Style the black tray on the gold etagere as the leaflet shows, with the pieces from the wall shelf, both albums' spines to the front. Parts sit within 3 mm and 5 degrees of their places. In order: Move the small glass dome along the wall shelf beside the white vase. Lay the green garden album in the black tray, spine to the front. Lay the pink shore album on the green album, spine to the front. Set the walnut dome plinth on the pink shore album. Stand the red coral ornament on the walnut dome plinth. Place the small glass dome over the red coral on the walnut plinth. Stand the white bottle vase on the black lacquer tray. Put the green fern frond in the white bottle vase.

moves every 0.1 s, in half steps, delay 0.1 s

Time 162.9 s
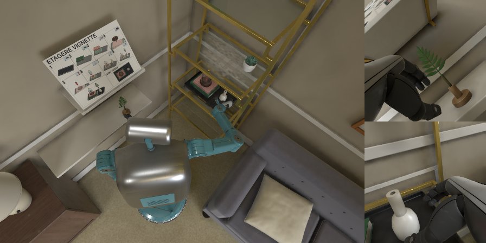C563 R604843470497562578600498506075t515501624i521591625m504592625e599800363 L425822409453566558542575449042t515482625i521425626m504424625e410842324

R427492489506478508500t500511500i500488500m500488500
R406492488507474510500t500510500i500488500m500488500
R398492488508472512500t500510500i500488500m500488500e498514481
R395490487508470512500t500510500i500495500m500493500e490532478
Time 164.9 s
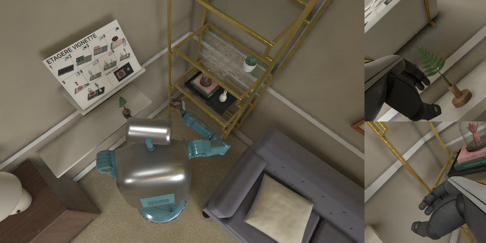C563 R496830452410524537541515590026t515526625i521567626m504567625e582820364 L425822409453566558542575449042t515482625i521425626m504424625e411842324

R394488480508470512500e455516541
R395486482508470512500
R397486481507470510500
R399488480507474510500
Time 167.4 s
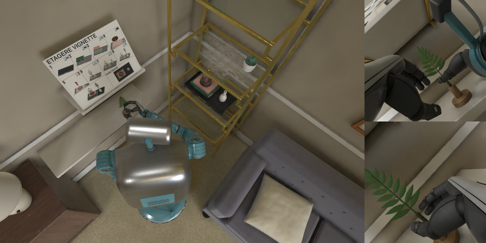C563 R415823435401502487487505599026t515526625i521567626m504567625e530828385 L425822409453566558542575449042t515482625i521425626m504424625e411842324

hold
hold
Rt500504500i500496500m500497500
Rt500506500i500494500m500495500
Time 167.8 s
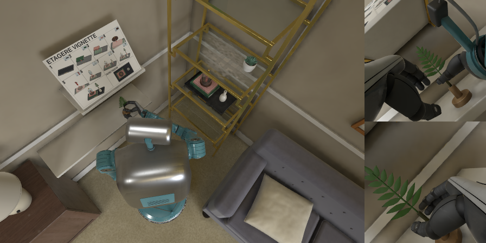C563 R414823435401502487487505599026t515526625i521567626m504567625e529828385 L425822409453566558542575449042t515482625i521425626m504424625e411842324

Rt500506500i500494500m500495500
Rt500505500i500494500m500495500
Rt500505500i500494500m500495500
Rt499505500i500493500m500495500
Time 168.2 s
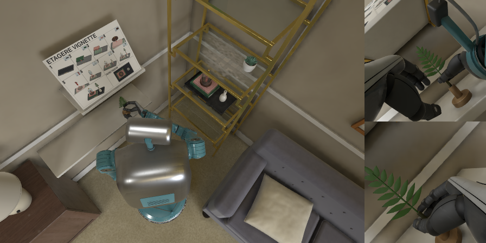C563 R414823435401502487487505599012t516533625i521560626m504561625e529828385 L425822409453566558542575449042t515482625i521425626m504424625e411842324

Rt499505500i500493500m500495500
Rt500505500i500493500m500494500
Rt500502499i500496498m500499499
Rt501507498i499495498m500499499
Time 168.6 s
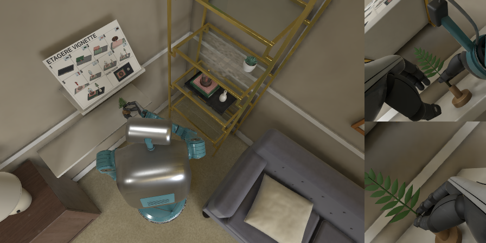C563 R414823435401502487487505599004t515535626i521554627m504556626e529828385 L425822409453566558542575449042t515482625i521425626m504424625e411842324

Rt501508497
R500496500m500499499
R500492500
R500480500i500499499
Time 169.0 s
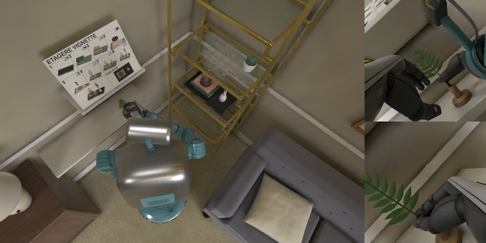C563 R414822435401502487487505599004t514534625i521551626m504555625e529827385 L425822409453566558542575449042t515482625i521425626m504424625e411842324

R500470500
R500462500
R500460500
R500462500
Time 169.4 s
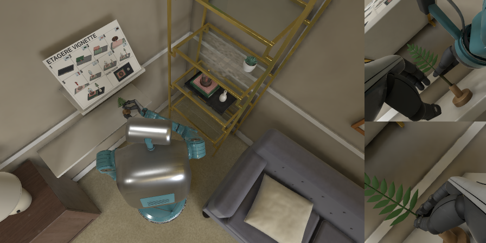C563 R415816435401502487487505599004t514534625i521551626m504555625e530826387 L425822409453566558542575449042t515482625i521425626m504424625e411842324

R500472500
R500486500
hold
hold
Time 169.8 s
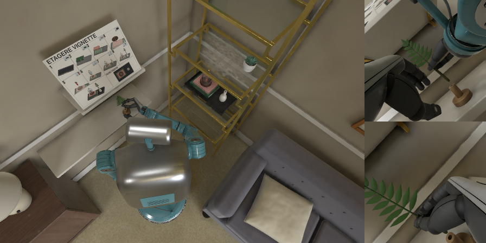C563 R414811435401502487487505599004t514534625i521551626m504556625e531824390 L425822409453566558542575449042t515482625i521425626m504424625e411842324

R522500510500496500500
R545498521500492500500
R568498533501490502500
R583498537500488500500
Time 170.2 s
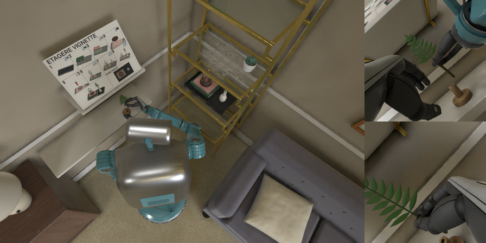C563 R421811437401502484484505599004t514534625i521551626m504556625e536821393 L425822409453566558542575449042t515482625i521425626m504424625e411842324

R593498541500486500500
R599498543500488500500
R602498539500498500500
R604498534498508501500
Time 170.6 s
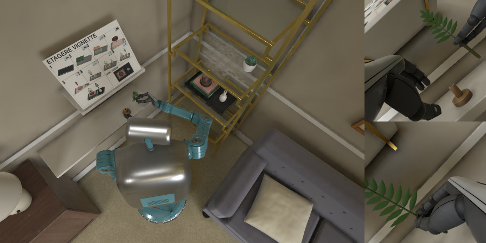C563 R441811446403502476476504597004t514534625i521551626m504556625e554809400 L425822410453566558542575449042t515482625i521425626m504424625e410842324

R605498527497518503500
R606498524497528503500
R607500523497532503500t503509498m500499500
R607500523497532503500e552528432
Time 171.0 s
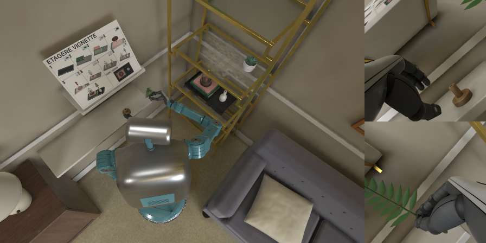C563 R463810452400500492492506599004t514534625i521551626m504556625e570809392 L425822409453566558542575449042t515482625i521425626m504424625e410842324

R607500523497532503500e546522433
R607498523495532504500
R607498522495532504500
R605500522497532503500
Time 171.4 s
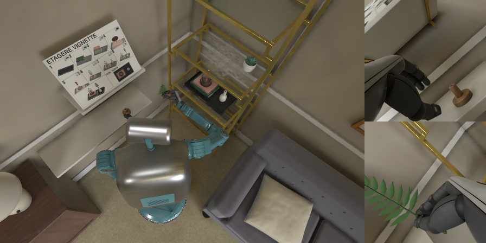C563 R487810458401498515515509599004t514534625i521551626m504556625e580813378 L425822409453566558542575449042t515482625i521425626m504424625e410842324

R606500524497534503500
R606500524495534504500
R606500524495534504500
R607500526497534503500
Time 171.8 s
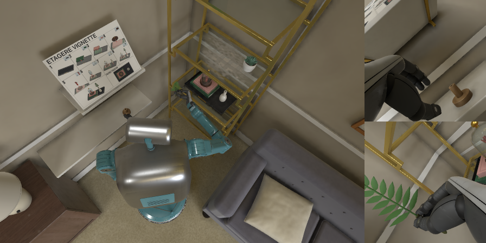C563 R509809463408497538537512592004t514534625i521551626m504556625e585817365 L425822409453566558542575449042t515482625i521425626m504424625e410842324

R606500524498534505500e505510463
R606500524498534505500e504508470
R604500525497532503500e497512475
R600500522495532504500e493514479
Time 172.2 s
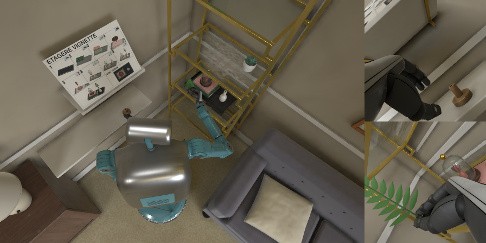C563 R533809469419495559558515580004t514534625i521551626m504556625e587818357 L425822409453566558542575449042t515482625i521425626m504424625e410842324

R592502519497530503500
R584504516498528501500
R578506513500526500500
R573506511500526500500
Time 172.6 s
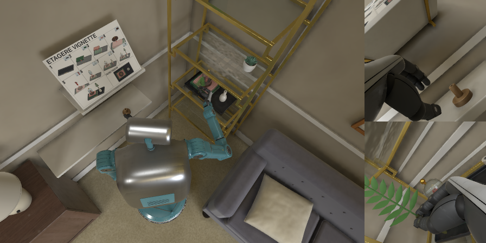C563 R552809473433495574573517566004t514534625i521551626m504556625e585821354 L425822409453566558542575449042t515482625i521425626m504424625e411842324

R573506511500526500500e485514496
R573504511500524500500
R573506511500524500500
R573506511501524502500
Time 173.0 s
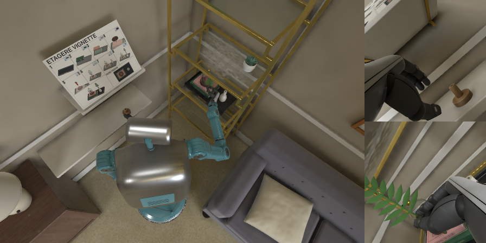C563 R569810476448496585584517552004t514534625i521551626m504556625e583823352 L425822409453566558542575449042t515482625i521425626m504424625e411842324

R571506511500524500500
R571504511500526500500
R571506511500526500500e482510517
R573506511500524500500
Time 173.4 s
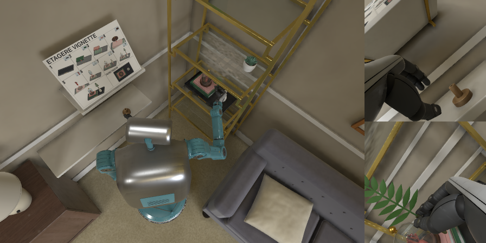C563 R585812478464495593591517536004t514534625i521551626m504556625e578827354 L425822409453566558542575449042t515482625i521425626m504424625e411842324

R571504511500524500500
R567504511500524500500
R554504508500520500500
R542504505500514500500
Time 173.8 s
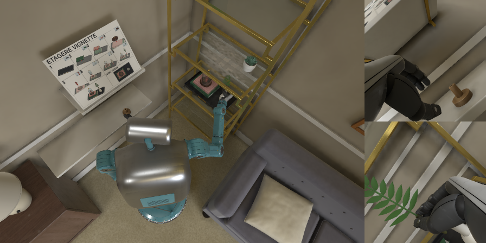C563 R600813481480495598596517521004t514534625i521551626m504556625e575828359 L425822409453566558542575449042t515482625i521425626m504424625e411842324

R523502503500508500500
hold
hold
hold
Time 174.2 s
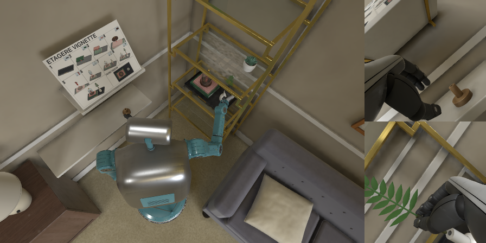C563 R605813481485495599597517516004t514534625i521551626m504556625e573828362 L425822409453566558542575449042t515482625i521425626m504424625e411842324

R501502502
R503504501497500499500
R503508501
R502510499497500499500
R500514500
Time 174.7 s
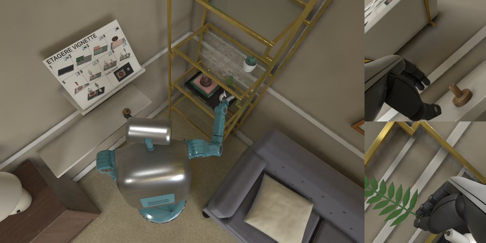C563 R605814482485497599597517516004t514534625i521551626m504556625e573828362 L425822409453566558542575449042t515482625i521425626m504424625e411842324

R500516500
R500520500e493504499
R500524500e491504500
R500526500e487508501
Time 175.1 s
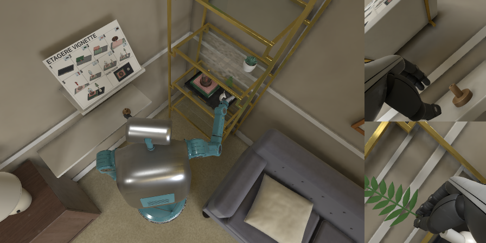C563 R605818482485497599597517516004t514534625i521551626m504556625e572829362 L425822409453566558542575449042t515482625i521425626m504424625e411842324

R500526500e484508503
R500528500e484508503
R500526500e484508503
R500524500e486508502
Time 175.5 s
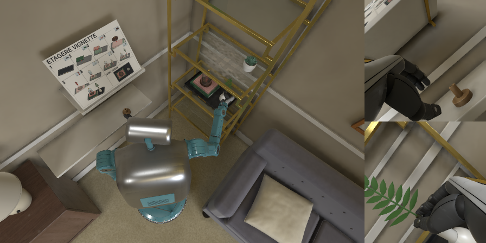C563 R605824482484497599597517516004t514534625i521551626m504556625e569830362 L425822409453566558542575449042t515482625i521425626m504424625e411842324

R500520500e488506503
R500516500e490504502
R500510500t502507498i501500500e495502502
Rt501502499i500500501m500499500e496500502
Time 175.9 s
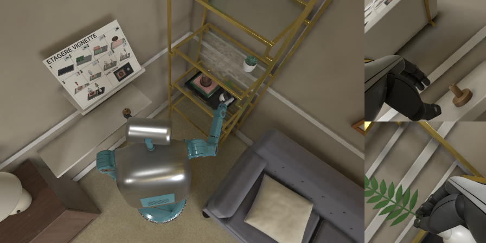C563 R605827482484497599597517516004t515534625i521551626m504555625e566832363 L425822409453566558542575449042t515482625i521425626m504424625e411842324

Rt500499500m500501500
Rt500498500i499501500m500502500
Rt500498500i499502500m500503500
Rt500498500i500503500m500504500
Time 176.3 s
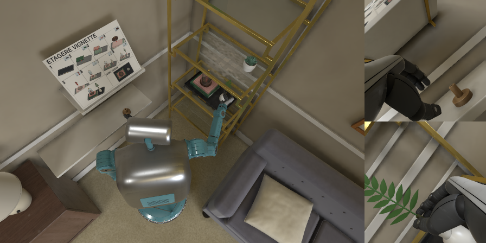C563 R605827482484497599597516516007t514533625i521553626m504556625e566831363 L425822409453566558542575449042t515482625i521425626m504424625e411842324

Rt500495500i500507501m500507501
Rt501492500i500514500m500514501
Rt501496499i500511499m499515500
Rm499513500
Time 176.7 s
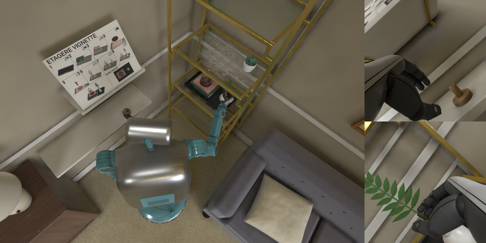C563 R605827482484497599597516516022t515527625i520563626m505564625e566832363 L425822409453566558542575449042t515482625i521425626m504424625e410842324

Rm499509501
Ri501500500
Rm499503501
R502508495m499501501
